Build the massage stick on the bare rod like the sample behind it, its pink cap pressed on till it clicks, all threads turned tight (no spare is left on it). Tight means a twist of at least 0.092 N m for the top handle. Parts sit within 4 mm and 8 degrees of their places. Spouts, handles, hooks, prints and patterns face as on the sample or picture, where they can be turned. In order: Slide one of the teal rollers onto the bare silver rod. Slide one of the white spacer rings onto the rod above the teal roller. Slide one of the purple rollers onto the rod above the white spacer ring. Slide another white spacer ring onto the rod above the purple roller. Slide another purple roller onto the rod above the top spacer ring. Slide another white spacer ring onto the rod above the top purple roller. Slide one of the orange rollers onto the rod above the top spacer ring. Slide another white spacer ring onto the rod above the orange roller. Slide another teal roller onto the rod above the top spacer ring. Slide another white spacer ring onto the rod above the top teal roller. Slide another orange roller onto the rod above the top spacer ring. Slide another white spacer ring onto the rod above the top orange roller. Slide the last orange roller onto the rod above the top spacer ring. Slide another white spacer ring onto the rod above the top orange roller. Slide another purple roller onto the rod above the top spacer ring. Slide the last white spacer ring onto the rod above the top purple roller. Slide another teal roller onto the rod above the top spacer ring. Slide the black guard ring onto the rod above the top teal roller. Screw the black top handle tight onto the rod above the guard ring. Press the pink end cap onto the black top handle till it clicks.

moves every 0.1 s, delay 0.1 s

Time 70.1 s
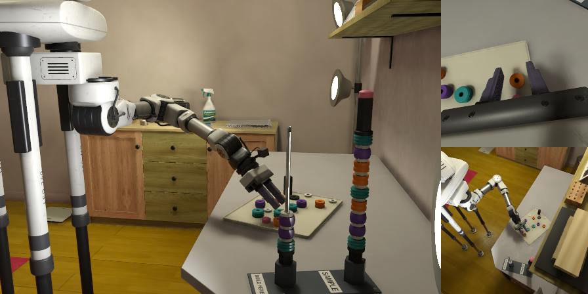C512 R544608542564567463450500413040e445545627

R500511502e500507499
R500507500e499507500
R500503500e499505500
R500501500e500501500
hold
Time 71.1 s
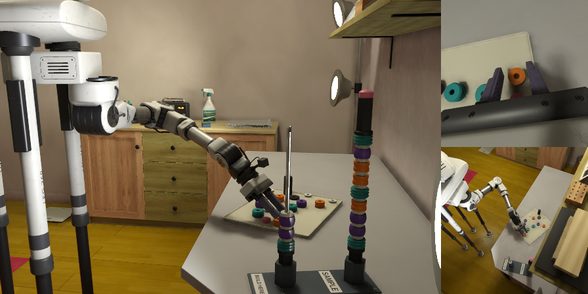C512 R544615542565567463451500413040e445551627

R500513500
R500509500
R500505500
R500503500500500500460
R500502500
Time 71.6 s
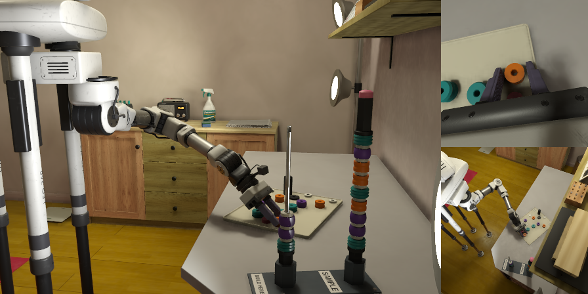C512 R544620542565567463451500413040e444556626

hold
hold
R500499500
R500494500
R500485500e501487502
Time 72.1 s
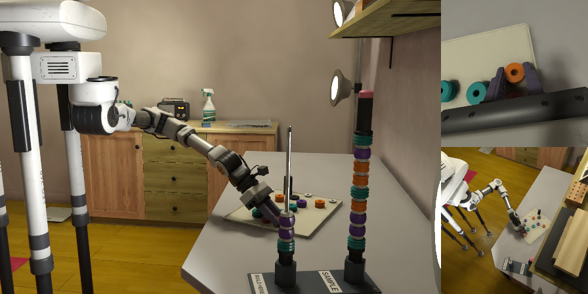C512 R544619542564567463451499413031e444556626

R500472499e502476503
R499462496e503468503
R497456488500501500500e505467501
R495453480500503500500
R493451470500504500500
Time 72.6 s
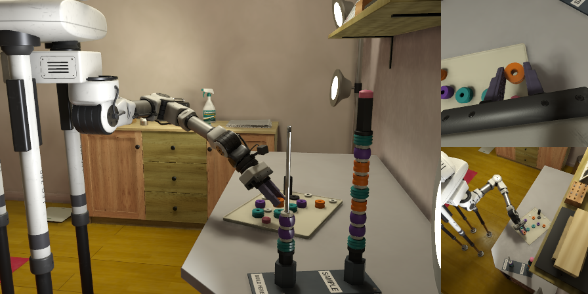C512 R543602539564567463450499413031e446544627

R492451462500505500500e517467492
R491450459500505500500e520463487
R491449459500505500500
R490449459500506500500
R490450459500507500500
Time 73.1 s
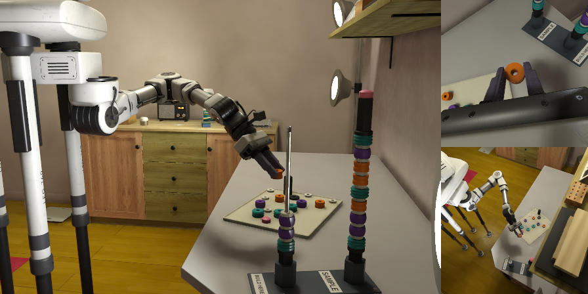C512 R538574518560567457442500418031e455525621

R490450458499512500500
R490450457499517500500
R489450458500519500500
R488450458500519500500
R488451458499519500500
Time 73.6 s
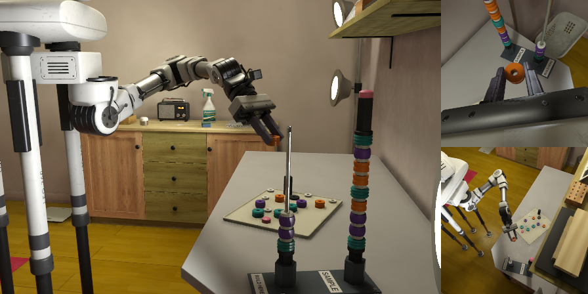C512 R532547496547568443423500437031e463512612

R490456460499519500500
R495468463499514500500
R501480467499508500500
R505491475
R506498483500501499500
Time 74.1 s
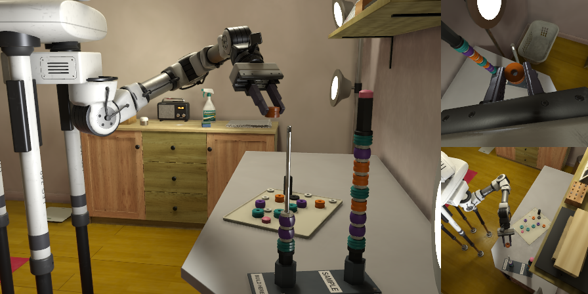C512 R529529476531567433409499458031e476510599

R505501490
R503501494500500500500
hold
hold
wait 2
R503501494
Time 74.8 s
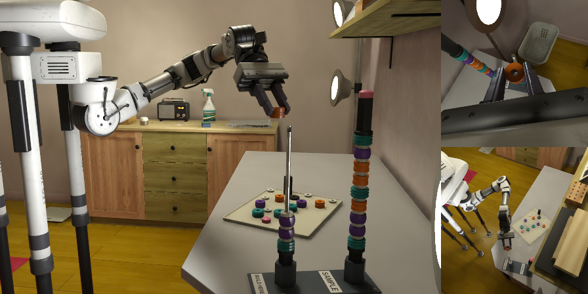C512 R531530472531567432409500458031e480509594

R506501488
R509502480
R511503477
R509504481
R506506489
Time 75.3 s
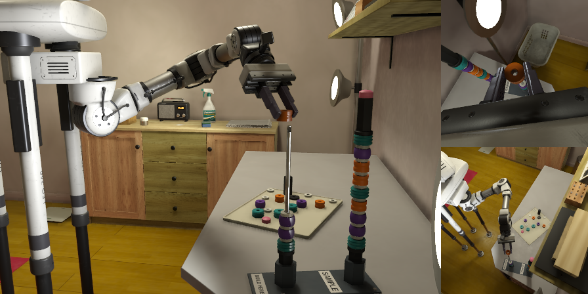C512 R535531463531567433409500458031e485508586

R502507496
R501508499
R500513500
R500519500
R500530500
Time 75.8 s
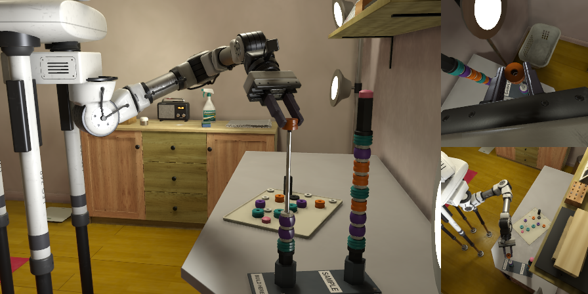C512 R536535461531567432409500458031e486509585

R500541501
R500546501
R500548500
R500549500
R500547500
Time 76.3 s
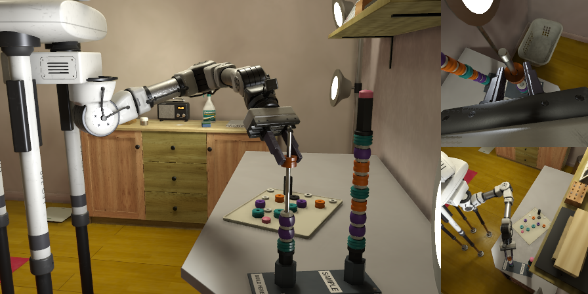C512 R536556461531567432409500458031e488517587

R499541500
R499533500
R500523500
R500514500
R500508501
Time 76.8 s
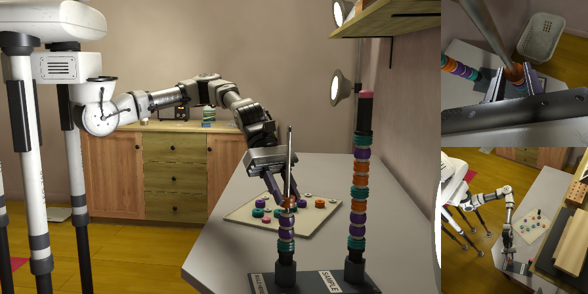C512 R536576461531567432409500458031e490526587

R500504500500500500518
R500502500
hold
hold
hold
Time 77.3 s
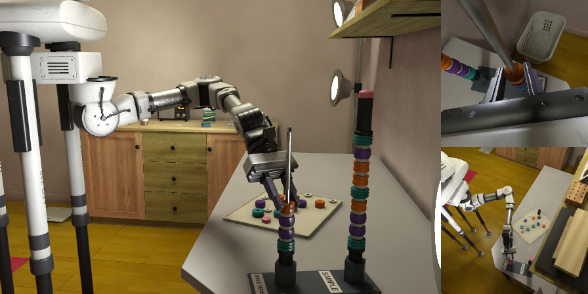C512 R536579461531567432409500458038e490527587

hold
hold
hold
R497499506
R494498513
R489495525
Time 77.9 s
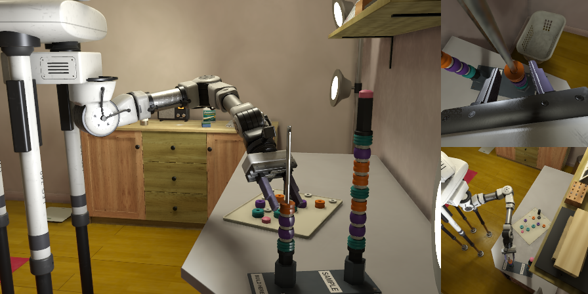C512 R535579463531567432409500458049e490527588

R486494535500499500486
R488497544500497500500e471492535
R492502549500494500500
R498507556500490500500
R504511562500486500500
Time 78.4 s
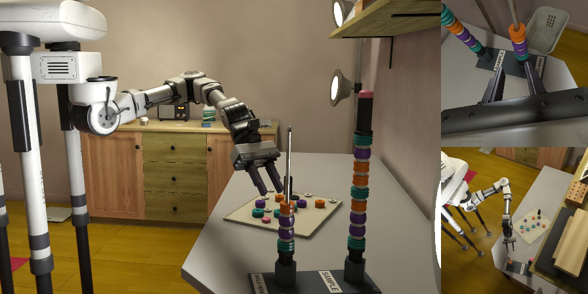C512 R530578488537567435413500450035e472525609

R507514565500484500500
R507514565501484500500
R507514565501484501500e457506526
R506514565500484501500e456507523
R506514566500484500500e456508520
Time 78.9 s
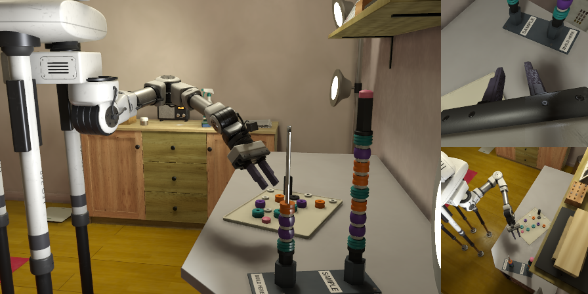C512 R534586524554567449432499426035e448529625

R506515566500484500500e459508515
R507514565500484500500e460509513
R506514565501484500500e463509510
R506513566501484500500e467508507
R506514566500484500500e469508506
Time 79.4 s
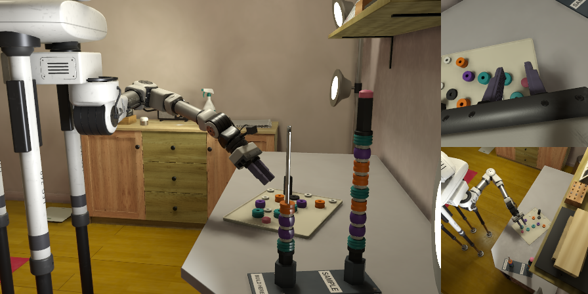C512 R537593556566567466454500411035e431533631

R506514566500484500500
R505514566500484500500
R504515564500483500500e479516502
R504516559500483500500
R503520545501488500500
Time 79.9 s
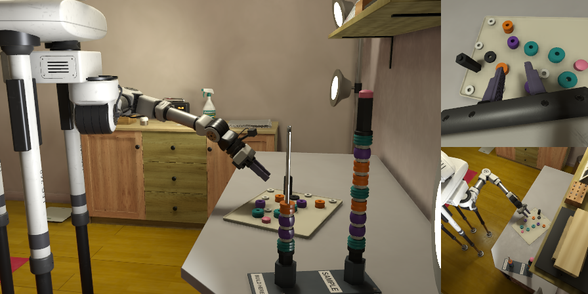C512 R540600591573567487483499401035e416539633

R502525529501494500500
R501523514e501513499
R501517505
R500511501
R500506500
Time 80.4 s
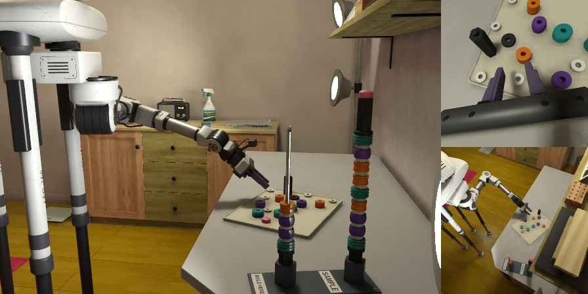C512 R541611603574567494491500400035e414547633

R500503500
hold
hold
hold
R500504500
R500509499
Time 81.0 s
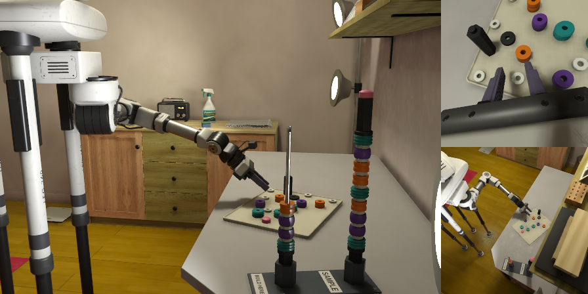C512 R541612603574567494491500400035e414549633

R500514499
R500516500
R500514500
R500510500
R500506500
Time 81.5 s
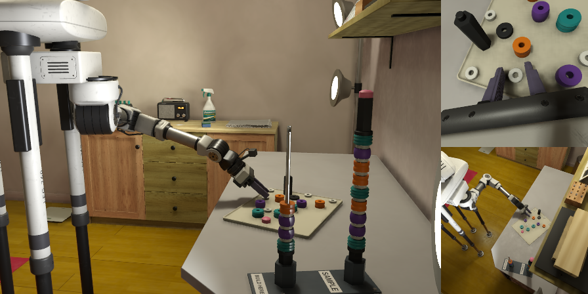C512 R541620602574567494491500400035e414555632

R500503500500500500465
hold
R500501500
hold
hold
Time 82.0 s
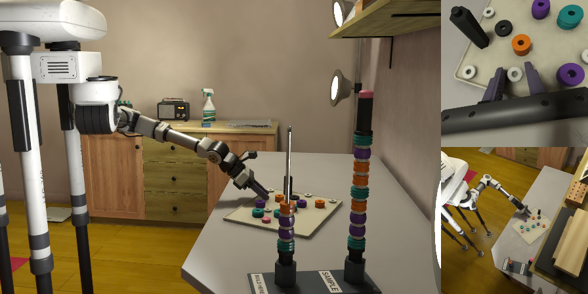C512 R541621602574567494491500400029e414556632

hold
R500499500
R500493500
R500485500e500484503
R499473499
R499462494
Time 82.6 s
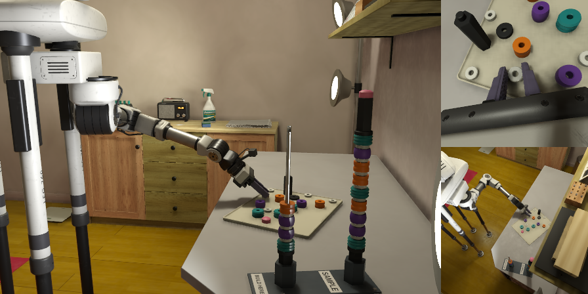C512 R541617602574567494492500400025e414551633

R499458483500501500500
R498459470500503500500e505474501
R497461457500505500500
R496463448500506500500
R496465444500506500500
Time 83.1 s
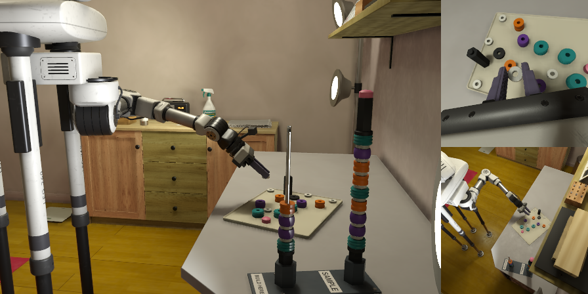C512 R540597590574567491488500401025e415540633

R496465443500506500500e524482497
R496465444499506500500e527479495
R496465444499506500500e530479493
R496465444500506500500e533479491
R496465444500507500500e534478489
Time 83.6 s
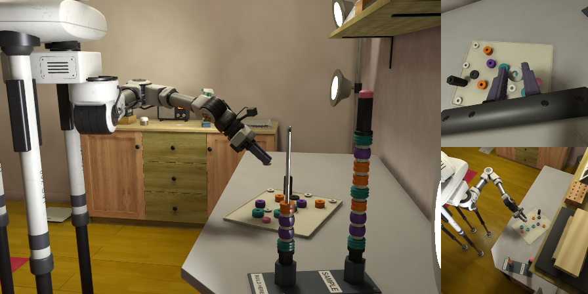C512 R537576556572567482476500403025e432528630

R495465443500511500500e532477487
R494465442500516500500e529477486
R494464442499520500500e526478485
R495464442499522500500e528484484
R494465441499523500500
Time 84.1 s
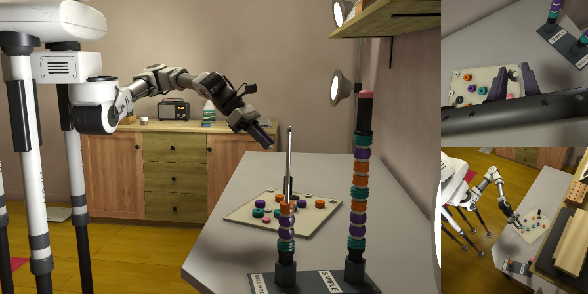C512 R534558528566567466454500411025e445517624

R493465441500523500500
R493464442500523500500
R493465443499523500500
R493468446499523500500
R494472450499522500500
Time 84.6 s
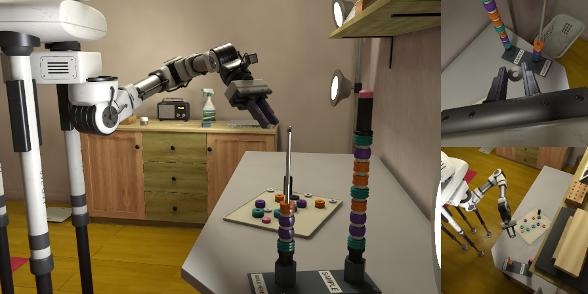C512 R529537494543567440419500442025e468513609

R499480456500515499500
R504489464500507499500
R505495474
R506499483
R505501490
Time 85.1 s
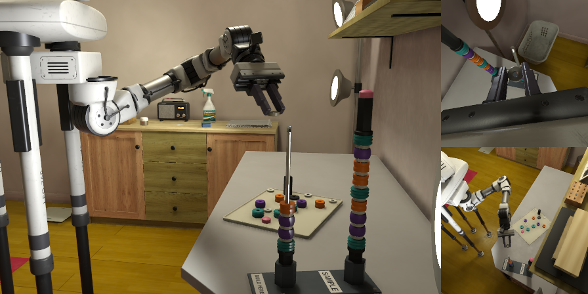C512 R530530474531567433409500458025e480511596

R503501494
R501501497
hold
hold
R503501494
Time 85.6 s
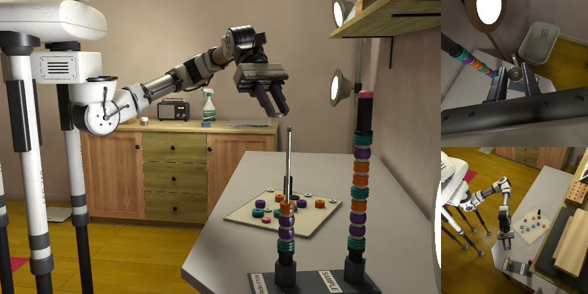C512 R531530472531567433409500458025e481511594

R507501487
R510501480
R511502476
R508505482
R504508491
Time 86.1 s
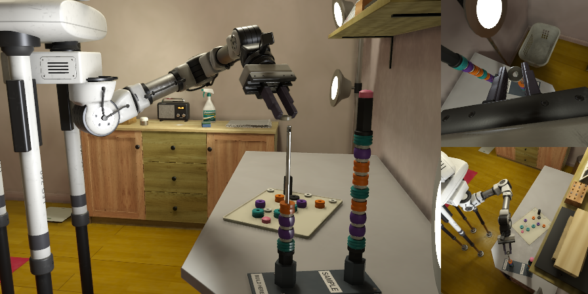C512 R535531464531567433409500458025e486510587

R502508498
R500510500
R500517500
R500525500
R500537500
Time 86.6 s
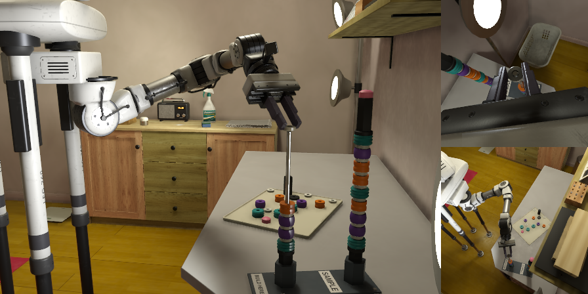C512 R536538461532567433409500458025e487513586

R500546500
R501550500
R500550501
R499545501
R500537500
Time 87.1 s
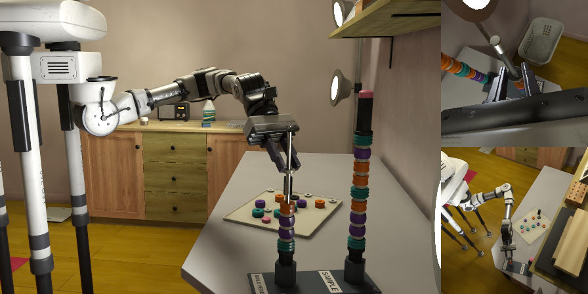C512 R536560461531567432409500458025e489521588

R500526500
R499517500
R499510501
R500505500500500500518
hold
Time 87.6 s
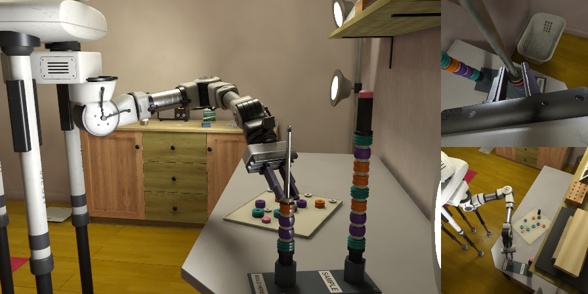C512 R536574461531567432409500458025e490528588

hold
R500500500
hold
hold
hold
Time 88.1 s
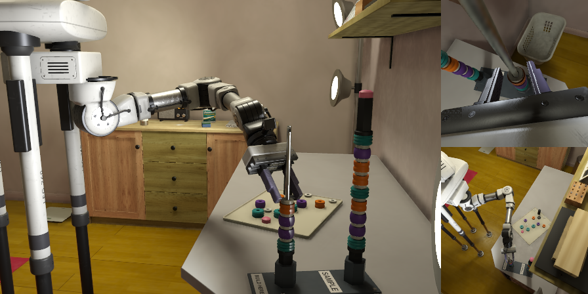C512 R536574461531567432409500458043e490528588

hold
R497499506
R494497514
R489495527
R485496537500499500503
R486500546500494500500
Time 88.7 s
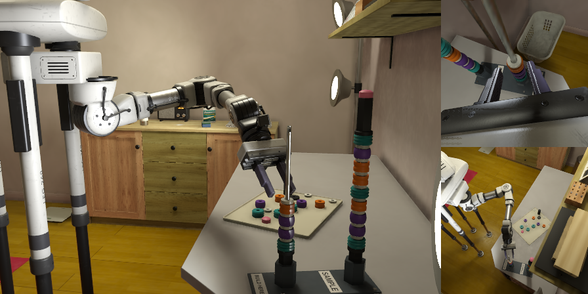C512 R532573470532567433409500458043e486527594

R491507552500487501500
R497515559500480501500
R501522564500474500500
R503524566501472500500
R503524566501473500500
